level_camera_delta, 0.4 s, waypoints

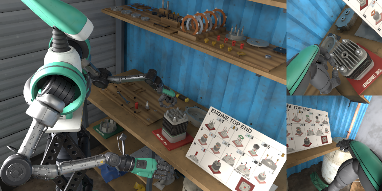R 98 872 824, 47 81 35, 88 -39 -27, 96, tips 15 -21 118, 21 115 119, 4 116 120, -12 116 116, -28 111 97. L 172 844 1266, -1 100 2, -97 0 -25, 5, tips 17 -32 107, 18 -59 108, 7 -45 65, -10 -43 58, -22 -41 52. Base. Camera 1038, 2 52 85, 100 -5 0

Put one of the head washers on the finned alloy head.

R500500500500500500499t500500500i500500500m500500499r500500500l500502499 L502510496500500498495t500496498i501504498m500500500r500501501l500500500 B500500500
